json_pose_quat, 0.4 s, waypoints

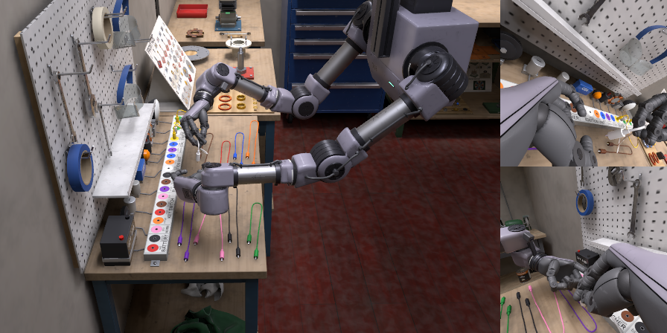R 615 -59 176, -18 68 -71, 87 45 21, 0, tips 11 50 120, 20 44 121, 5 55 126, -12 43 56, -28 40 51. L 654 17 120, -33 -92 -20, -93 28 24, 16, tips 15 -25 108, 23 -68 110, 5 -44 74, -11 -40 66, -27 -38 59. Base. Camera 731 1296 1000, -16 -81 -56, -98 19 0
{"right": {"position": [0.615, -0.059, 0.176], "rotation": [0.265, -0.448, -0.808, -0.275], "gripper": 0.000, "thumb": [0.011, 0.050, 0.120], "index": [0.020, 0.044, 0.121], "middle": [0.005, 0.055, 0.126], "ring": [-0.012, 0.043, 0.056], "little": [-0.028, 0.040, 0.051]}, "left": {"position": [0.654, 0.017, 0.120], "rotation": [0.557, 0.522, -0.574, 0.296], "gripper": 0.016, "thumb": [0.015, -0.025, 0.108], "index": [0.023, -0.068, 0.110], "middle": [0.005, -0.044, 0.074], "ring": [-0.011, -0.040, 0.066], "little": [-0.027, -0.038, 0.059]}, "base": [0.000, 0.000, 0.000]}

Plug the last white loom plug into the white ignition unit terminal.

{"right": {"position": [0.615, -0.059, 0.175], "thumb": [0.019, 0.073, 0.107], "index": [0.019, 0.035, 0.117], "middle": [0.005, 0.036, 0.115], "little": [-0.027, 0.040, 0.051]}, "left": {"position": [0.650, 0.007, 0.122], "rotation": [0.566, 0.512, -0.554, 0.332], "gripper": 0.013, "thumb": [0.015, -0.027, 0.108], "index": [0.023, -0.066, 0.109], "ring": [-0.012, -0.040, 0.066]}}
